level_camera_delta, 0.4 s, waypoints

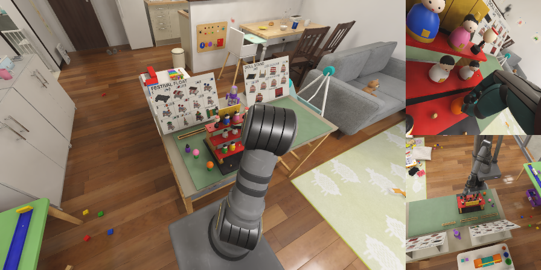R 238 599 528, 1 100 1, 51 -1 86, 9, tips 12 24 105, 12 54 106, 6 37 54. Base. Camera 728, 0 74 67, 100 0 0

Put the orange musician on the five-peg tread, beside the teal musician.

R500509500500500500491t500509498i501491498m500500500 B500500500
